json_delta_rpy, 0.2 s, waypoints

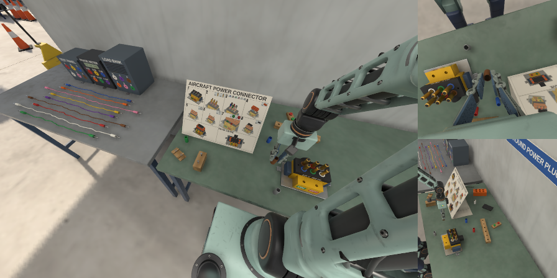R 344 -13 145, -1 2 -100, 0 100 2, 19. Base. Camera -11 160 657, 55 20 -81, 33 -94 0

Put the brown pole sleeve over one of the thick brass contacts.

{"arm": {"position": {"x": 16.7, "y": -47.1, "z": 15.0}, "rotation": {"roll": -0.5, "pitch": -0.1, "yaw": 0.0}, "grip": 0.10}}
